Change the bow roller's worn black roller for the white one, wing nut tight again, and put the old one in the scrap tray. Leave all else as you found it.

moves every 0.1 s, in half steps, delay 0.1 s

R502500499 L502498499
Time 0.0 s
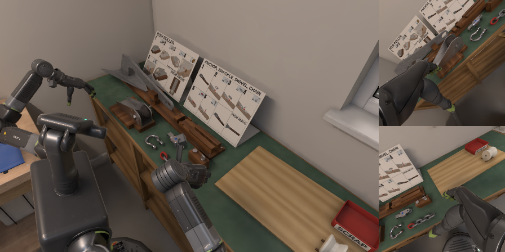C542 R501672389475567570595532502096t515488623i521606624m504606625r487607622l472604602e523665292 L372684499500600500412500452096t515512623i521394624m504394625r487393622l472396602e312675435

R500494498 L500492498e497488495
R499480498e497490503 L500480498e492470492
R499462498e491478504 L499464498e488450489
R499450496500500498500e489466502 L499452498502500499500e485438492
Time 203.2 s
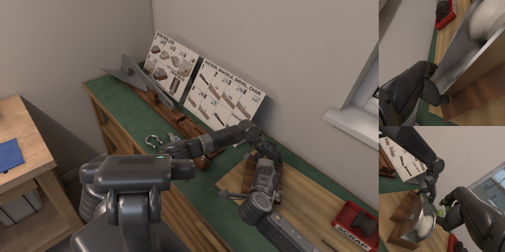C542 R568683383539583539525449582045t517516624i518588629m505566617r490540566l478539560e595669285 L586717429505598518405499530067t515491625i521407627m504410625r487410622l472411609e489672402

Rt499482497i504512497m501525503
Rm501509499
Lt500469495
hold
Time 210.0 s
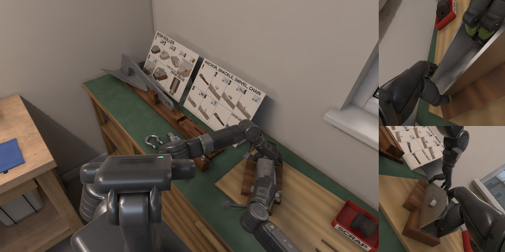C542 R574710389539584538525451583045t515517624i523576625m507576625r490543556l478541551e590681282 L586716429505598518405499530067t515491625i521407627m504409626r487409622l472411609e489672402

R499476498 L500472498
R499470498 L500466498
R497464497i499487498m499487497e507480506 L500458498
R495460497t502533491i499486497m499486496 L499456496t498469494
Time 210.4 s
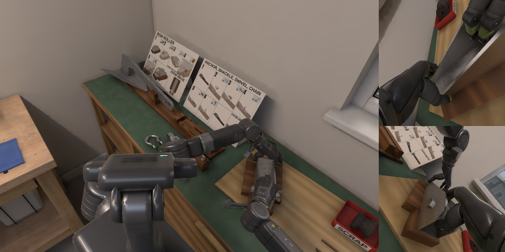C542 R575709389539584537526451583045t515515625i523575625m507575625r490543556l478541551e591679282 L586715430504598518405498530067t516490625i521407627m504409626r488410622l472411609e489671403

R493462496 L498452493
R493460494 L498460493
R493462494 L501466496
R495470495 L499476496
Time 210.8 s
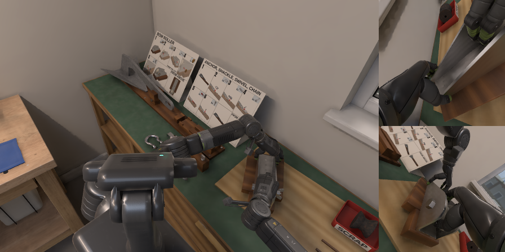C542 R574703389539584538525450583045t516515625i523574625m507574625r490543556l478541551e592677283 L586709429505598518405499530067t515490625i521407627m504409626r488410622l472411609e488669404

L499480498
R495484497
hold
hold
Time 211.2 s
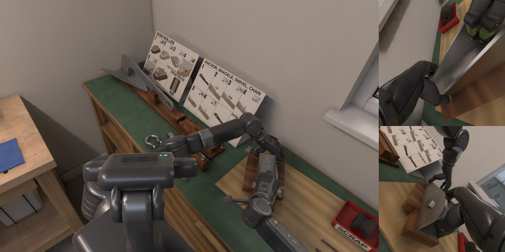C542 R574702389539584538525450583045t516514625i523574625m507574625r490543556l478541551e592676283 L586708430505598518405499530067t516490625i521407627m504409626r488410622l472411609e488669404

hold
R495484495 L495484497500498498500
R493480494500496500500 L493480496500496498500
R493474494500494500500 L488476497500492498500
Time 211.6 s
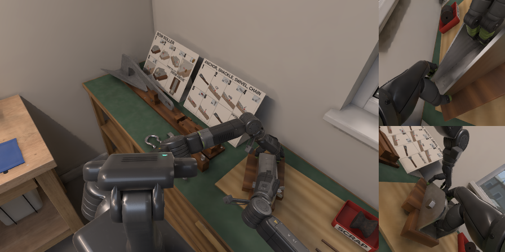C542 R574702389539584538524450583045t516514625i523574625m507574625r490543556l478541551e592676283 L586708430505598518404500529067t516490625i521407627m504409626r488410622l472411609e488669405

R494472492500490500500 L484474498500490498500
R494468492502488500500 L477470501500486500500
R496466493502486500500 L473464502500484500500t498468494
R495460495500484500500 L471460501500482498500
